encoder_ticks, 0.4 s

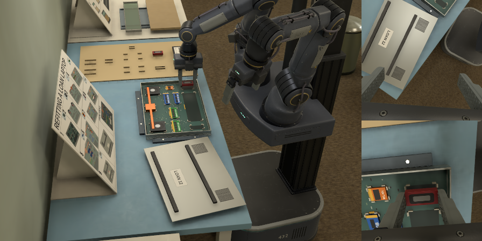R joints -78 58 -81 121 45 56 73, 355 -118 823, 0 0 -100, -99 16 0, 46. L joints -2 1 -27 69 -1 102 -94, 359 412 1113, 11 -26 -96, -92 -39 0, 110. Torso joints 401. Base. Camera 866 1501 1907, -23 -76 -60, -96 28 1
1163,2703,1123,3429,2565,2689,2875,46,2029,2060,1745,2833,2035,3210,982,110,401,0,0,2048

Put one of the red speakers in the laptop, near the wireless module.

1186,2705,1150,3438,2583,2664,2854,37,2029,2060,1745,2833,2035,3210,982,110,401,0,0,2048
